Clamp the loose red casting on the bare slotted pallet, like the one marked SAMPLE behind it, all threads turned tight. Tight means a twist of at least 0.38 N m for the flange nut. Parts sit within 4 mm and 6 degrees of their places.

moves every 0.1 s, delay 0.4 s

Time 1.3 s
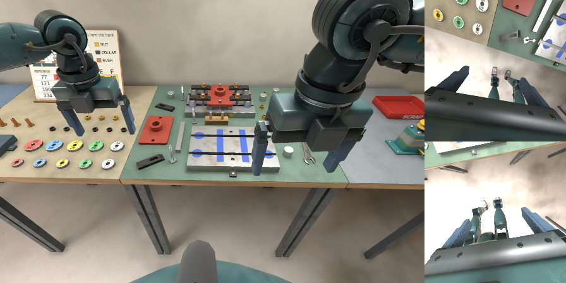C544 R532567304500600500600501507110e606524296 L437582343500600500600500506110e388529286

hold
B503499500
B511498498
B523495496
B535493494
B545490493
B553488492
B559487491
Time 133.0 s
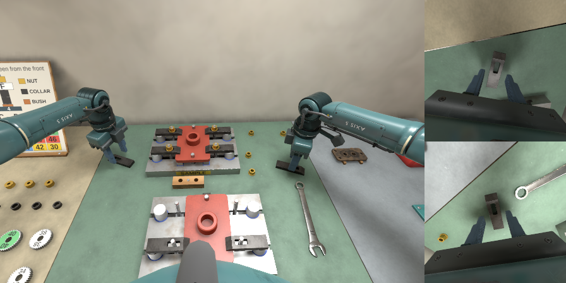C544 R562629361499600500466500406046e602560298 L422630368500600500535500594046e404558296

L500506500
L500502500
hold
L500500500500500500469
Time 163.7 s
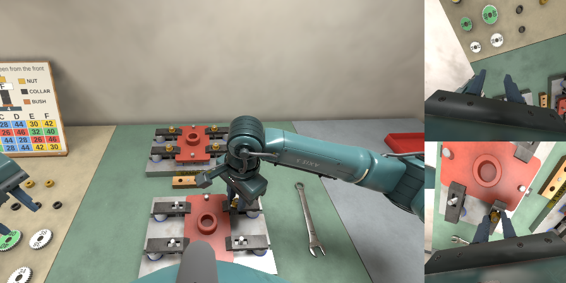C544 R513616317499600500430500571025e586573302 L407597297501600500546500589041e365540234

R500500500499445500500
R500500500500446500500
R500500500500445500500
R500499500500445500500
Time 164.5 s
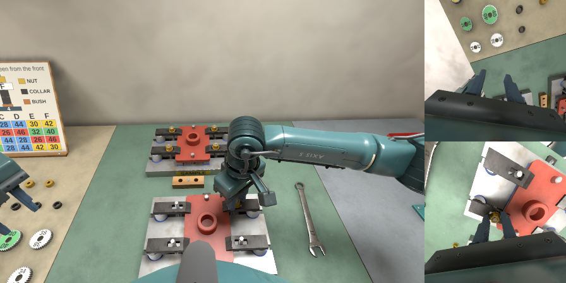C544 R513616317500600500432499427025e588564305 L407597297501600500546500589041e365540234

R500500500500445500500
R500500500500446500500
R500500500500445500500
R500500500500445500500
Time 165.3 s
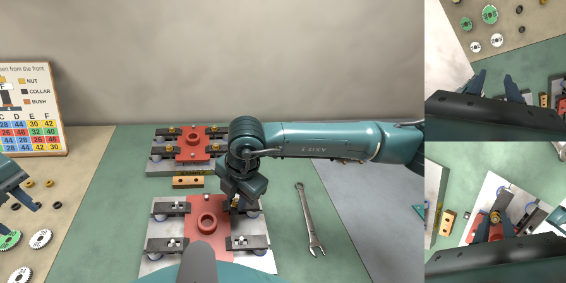C544 R513617317500600500575500434025e588557307 L407597297501600500546500589041e365540234

R500500500500445500500
R500500500500449500500
R500500500500468500500
R500500500500487500500
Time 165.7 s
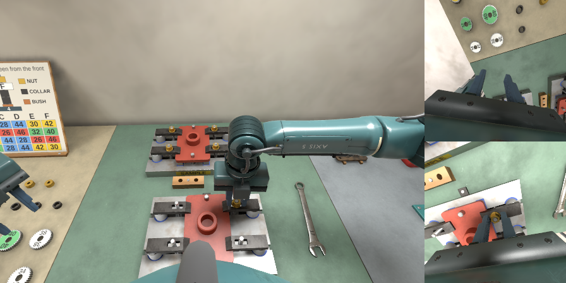C544 R513617317499600499600501509025e588554308 L407597297501600500546500589041e365540234

hold
hold
R500500500500514500482
R500500500500529500500
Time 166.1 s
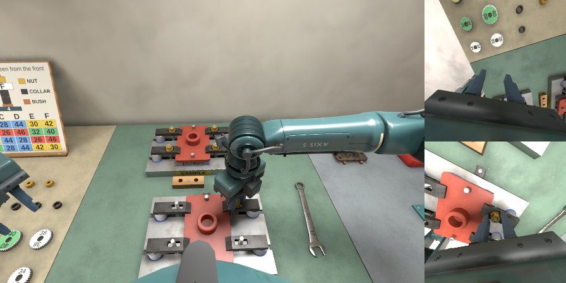C544 R513617317499600499573501569025e588552308 L407597297501600500546500589041e365540234

R500500500500543500500
R500500500500552500500
R500500500500556500500e500504499
R500500500500557500500
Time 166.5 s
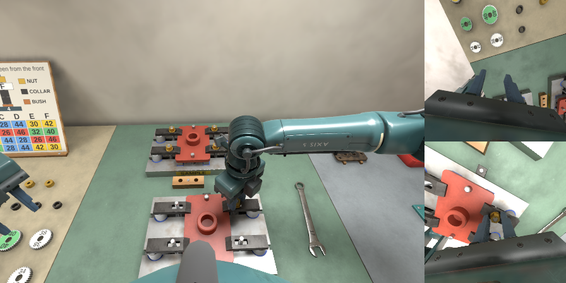C544 R513617317499600499576501566021e588552308 L407597297501600500546500589041e365540234

R500500500500557500500
R500500500500557500500
R500500500500557500500
R500500500500557500500
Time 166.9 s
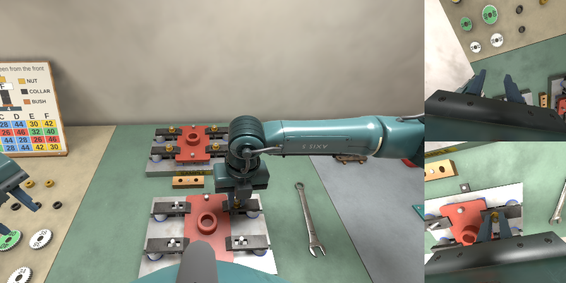C544 R513617317499600499600501501016e588554308 L407597297501600500546500589041e365540233

R500500500501557500500
R500500500501557500500
R500500500500557500500
R500500500500557500500
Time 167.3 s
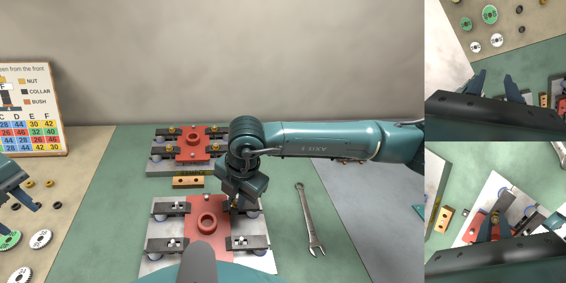C544 R513617317499600499568500426016e588557307 L407597297501600500546500589041e365540234

R500500500500557500500
R500500500500557500500
R500500500500557500500e499506498
R499500500500557499500
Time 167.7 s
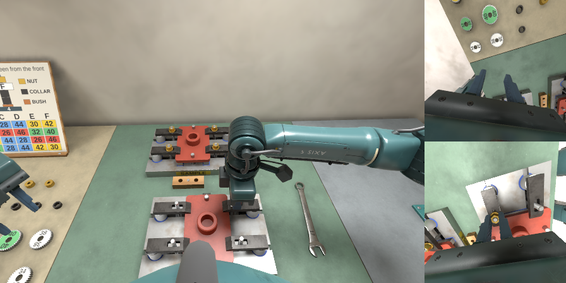C544 R513617317499600499491499400016e588561306 L407597297501600500546500589041e365540234

R500500500500557499500
R500500500501557500500
R500501500501557500500
R500501500500557500500
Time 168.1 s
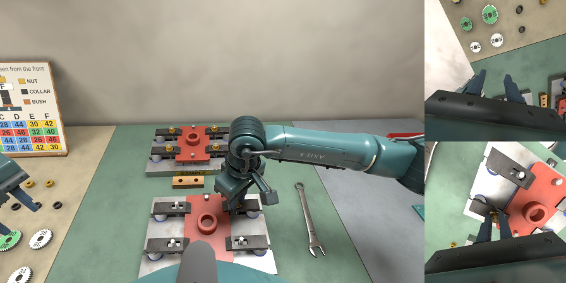C544 R513617317499600499420499440016e588565305 L407597297501600500546500589041e365540234

R500500500500557500500
R500500500500557500500
R500500500500557500500
R500501500500553500500
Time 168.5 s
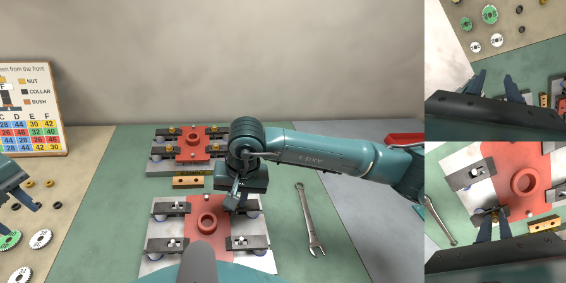C544 R513617317499600500402499518016e587569303 L407597297501600500546500589041e365540234

R500501500500534500500
R500500500500513500500
hold
hold
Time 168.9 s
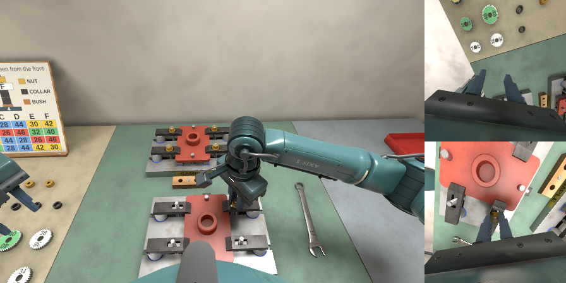C544 R513617317499600499447500585016e586575301 L407597297501600500546500589041e365540234

R500500499500499500510
R500500500500495500508
R500500500500476500500
R500500500500457500500
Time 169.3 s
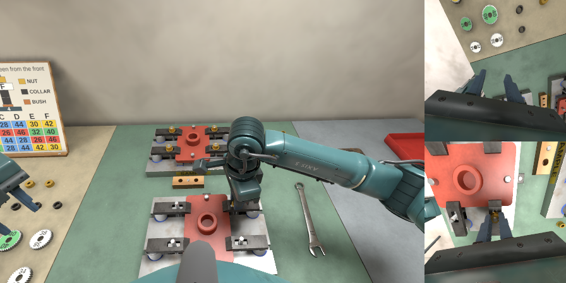C544 R513617317499600500475500597016e585577300 L407597297501600500546500589041e365540234

R500500500500447500500
R500500500500445500500
R500500500500445500500
R500500500500445500500
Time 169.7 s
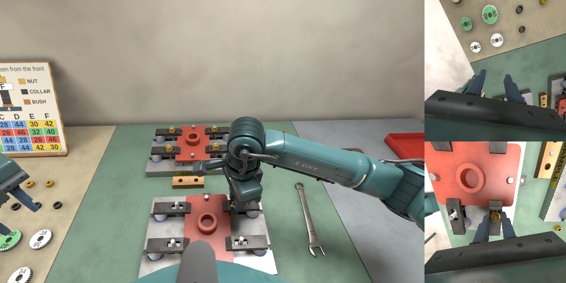C544 R513617317499600500461500592024e586576300 L407597297501600500546500589041e365540234

R500500500500446500500
R500500500500446500500
R500500500500445500500
R500500500500444500500
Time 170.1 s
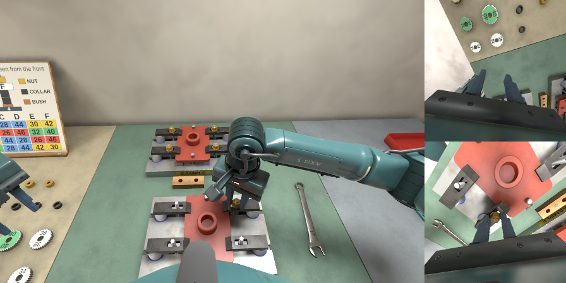C544 R513617317499600500407499537024e587571303 L407597297501600500546500589041e365540234

R500499501500445500500
R500500500499445500500
R500500500500445500500
R500500500500445500500
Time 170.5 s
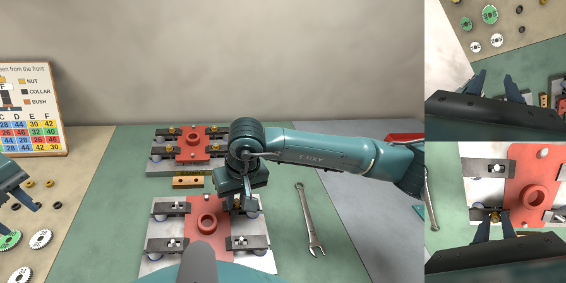C544 R513617317499600500408499460024e588566304 L407597297501600500546500589041e365540234

R500500500500445500500
R500500500500445500500
R500500500500446500500
R500500500500445500500
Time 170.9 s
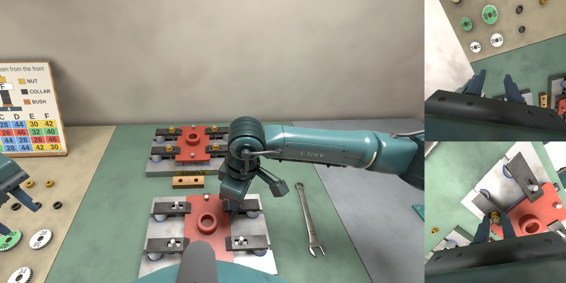C544 R513617317499600499466499406024e588562306 L407597297501600500546500589041e365540234

R500500500500445500500
R500500500500445500500
R500500501500445500500
R500500500500445499500
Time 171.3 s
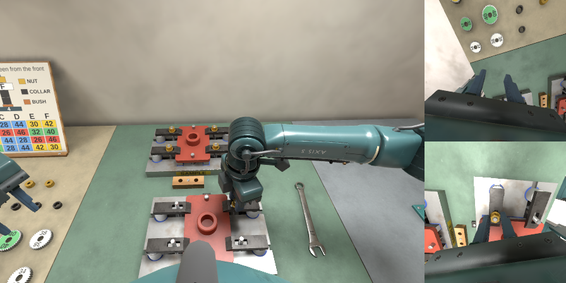C544 R513617317499600500544500410024e588559307 L407597297501600500546500589041e365540234

R500500500500445499500
R499499500499445500500
R500500500499445500500
R500500500500449500500
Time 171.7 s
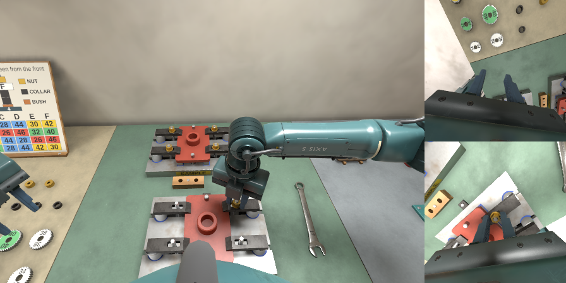C544 R513617317499600500591501459024e588556308 L407597297501600500546500589041e365540234

R500500500500468500500
R500500500500488500500
R500500500500498500500
hold
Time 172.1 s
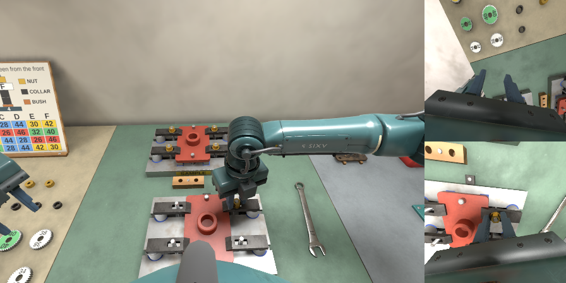C544 R513617317500600499588501547024e588553308 L407597297501600500546500589041e365540234

R500500500500502500483
R500500500500514500500
R500500500500528500500
R500500500500542500500
